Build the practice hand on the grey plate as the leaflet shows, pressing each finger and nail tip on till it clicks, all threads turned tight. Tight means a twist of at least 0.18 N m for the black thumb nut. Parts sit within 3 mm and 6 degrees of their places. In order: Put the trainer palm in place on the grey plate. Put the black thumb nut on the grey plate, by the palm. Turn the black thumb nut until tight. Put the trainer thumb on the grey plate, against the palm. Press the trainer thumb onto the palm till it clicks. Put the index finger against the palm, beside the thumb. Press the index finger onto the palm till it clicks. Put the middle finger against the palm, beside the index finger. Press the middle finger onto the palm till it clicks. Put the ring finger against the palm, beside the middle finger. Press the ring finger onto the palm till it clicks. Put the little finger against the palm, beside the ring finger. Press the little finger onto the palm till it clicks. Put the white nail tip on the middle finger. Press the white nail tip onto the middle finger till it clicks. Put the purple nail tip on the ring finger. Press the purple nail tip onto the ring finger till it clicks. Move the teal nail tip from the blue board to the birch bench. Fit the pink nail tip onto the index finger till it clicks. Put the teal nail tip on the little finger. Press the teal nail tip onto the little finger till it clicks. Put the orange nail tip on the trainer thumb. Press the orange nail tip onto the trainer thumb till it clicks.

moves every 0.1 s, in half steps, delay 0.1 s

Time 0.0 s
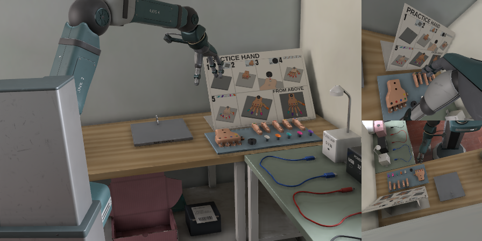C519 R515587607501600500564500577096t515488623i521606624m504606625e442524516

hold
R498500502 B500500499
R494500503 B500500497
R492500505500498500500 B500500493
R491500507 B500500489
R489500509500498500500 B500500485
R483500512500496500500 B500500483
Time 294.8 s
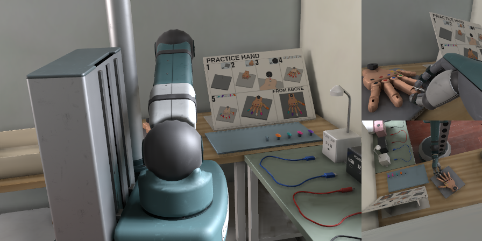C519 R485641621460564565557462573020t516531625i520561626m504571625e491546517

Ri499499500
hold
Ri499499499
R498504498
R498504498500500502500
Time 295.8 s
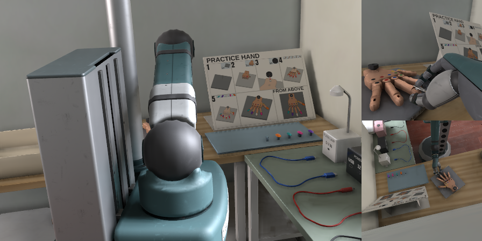C519 R485641620460564565557462573021t516531625i519563625m504571625e491546517

hold
hold
R498502500
R494502499
hold
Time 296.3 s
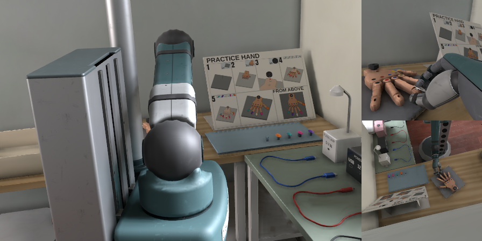C519 R485641620459564565557462573022t516531625i518564625m504571625e491546517

R494502499i500498499
hold
hold
hold
Rm500507500
R496502498500500500500
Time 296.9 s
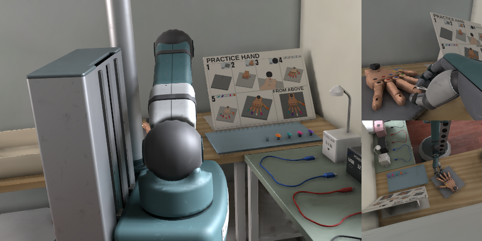C519 R484641620459564565557462573023t516531625i518565624m504571625e491546517

Rm500507500
hold
hold
hold
hold
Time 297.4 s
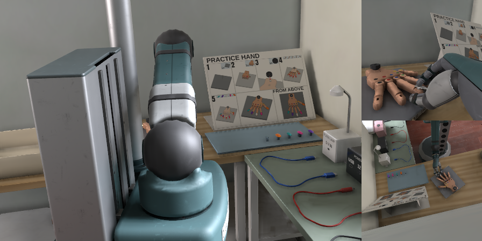C519 R484641620459564565557461573027t516531625i518565624m504579625e491546517

hold
hold
hold
hold
Rt499508499
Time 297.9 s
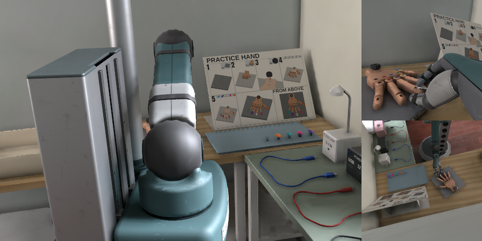C519 R484641620459564565557461573027t516531625i518565624m504579625e491546517

hold
hold
Rt500502500
hold
hold
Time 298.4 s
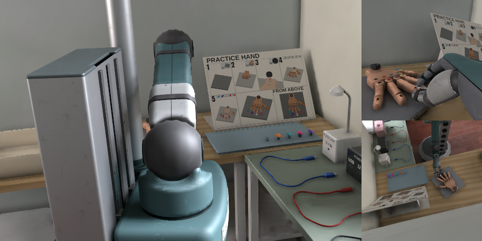C519 R484641620459564565557461573019t515538624i518565624m504579625e491546517

hold
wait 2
R498504498
R496504498498500502500
R496506496
R496506496
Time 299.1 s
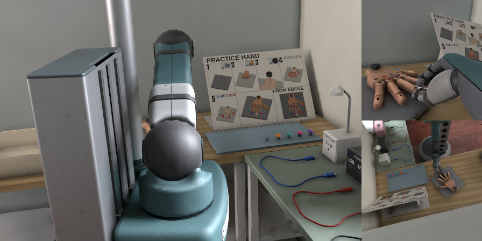C519 R483641620459563565557462573020t515538624i518566625m504579625e491546517

hold
hold
hold
R498504500
R500502500
R502500502
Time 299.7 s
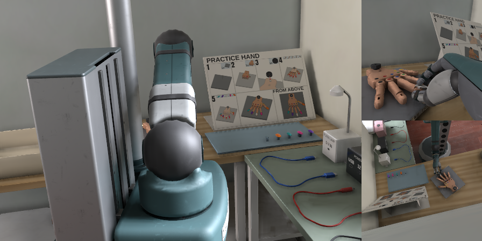C519 R483641620459563565557462573020t515538624i518567625m504579625e491546517

R502500502
R500500502500500498500
R500500500i499498499
hold
hold
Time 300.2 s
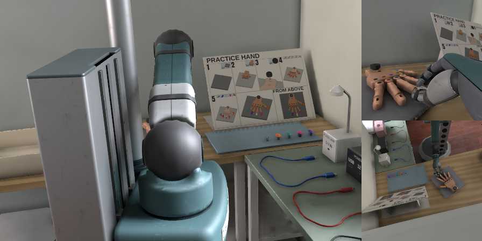C519 R484641620459564565557462573019t515538624i518565624m504579625e491546517

hold
Ri500499499
hold
Rt508499501i499499499
hold
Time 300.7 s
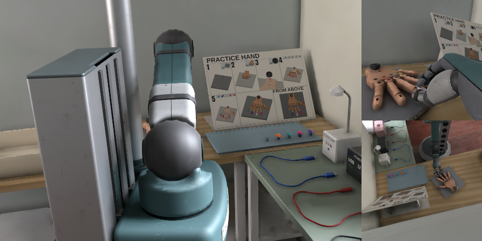C519 R484641620459564565557462573020t515538624i517566623m504579625e491546517

hold
Rt502500500i500499499
Ri500499499
hold
hold
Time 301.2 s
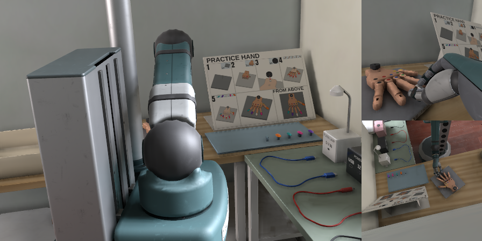C519 R484641620459564565557462573021t522537625i516566623m504579625e491546517

Ri499499499
hold
hold
hold
Ri500499499
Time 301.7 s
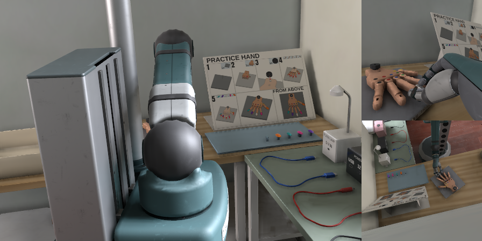C519 R484641620459564565557462573021t523537625i515566622m504579625e491546517

hold
hold
hold
Rt495501499i500499499
hold
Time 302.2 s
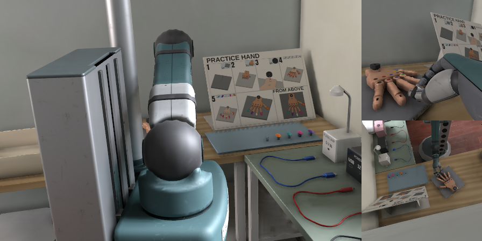C519 R484641620459564565557462573021t522537625i515566621m504579625e491546517

hold
Rt498500500
hold
Ri500499499
hold
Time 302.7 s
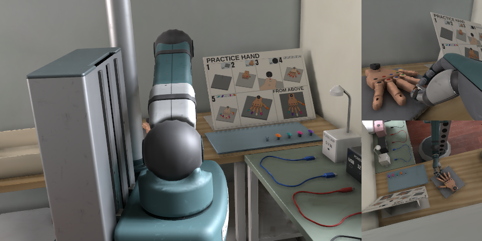C519 R484641620459564565557462573020t517538624i515566621m504579625e491546517

hold
hold
hold
R500500500499502508500i500500499
R500500500497504514500
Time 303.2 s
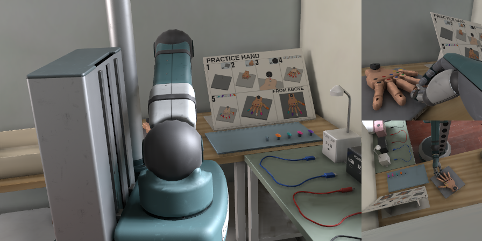C519 R484641620459564565557462573020t517538624i516566620m504579625e491546517

R500498500496506518500
R502498500496506518500i500499499
R502498500497506516500
R500498500497506516500
R500498500497506516500i500500499
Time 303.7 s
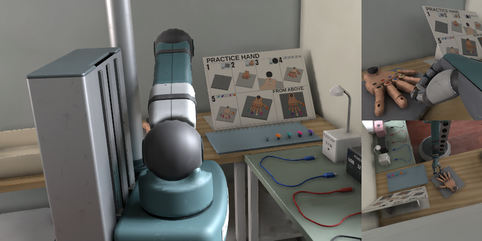C519 R484641620453559566565474571020t517538624i516566618m504579625e491546516

R500498500497506516500
R502500500497504510500
hold
hold
hold
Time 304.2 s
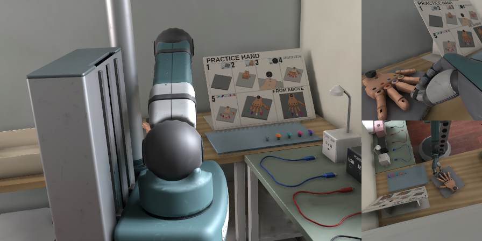C519 R484640620450556566570482569020t517538624i516566618m504580625e491545516

R500496498
R502494496
R505494494502498496500
R507496489503498488500
R509498485506494479500
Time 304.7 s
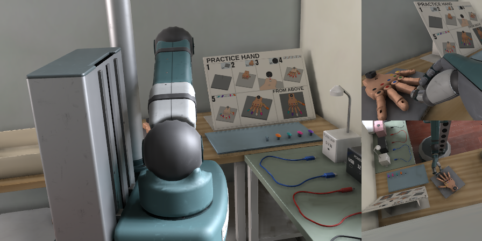C519 R485640619451557566569479569020t517538624i516566618m504580625e491544516

R510500481508492471500
R512502481509492465500
R512502481509492465500
R507502487506494477500
hold
